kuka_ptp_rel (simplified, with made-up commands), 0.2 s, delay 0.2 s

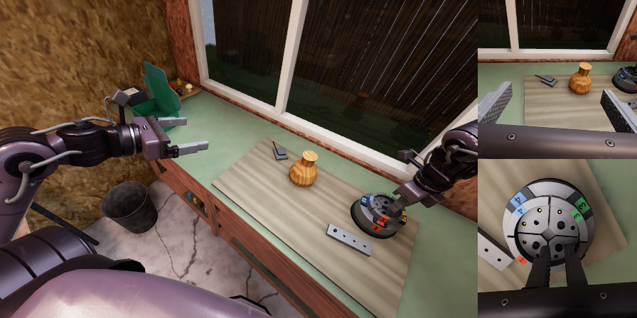R joints 110 41 -129 78 -68 20 -96, 562 -321 116, 0 0 -100, 66 -75 0, 16. L joints -33 45 62 144 -60 9 -99, 421 271 337, 79 -53 -31, -55 -84 4, 110. Torso joints 762. Base. Camera 128 29 632, 63 25 -74, 37 -93 0

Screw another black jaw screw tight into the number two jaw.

R: PTP_REL {A1 -1.61, A2 0.06, A3 0.93, A4 -0.58, A5 0.14, A6 -1.18, A7 -17.92}
L: PTP_REL {A1 -0.08, A2 -0.17, A3 -0.01, A4 -0.02, A5 0.00, A6 0.05, A7 -0.19}
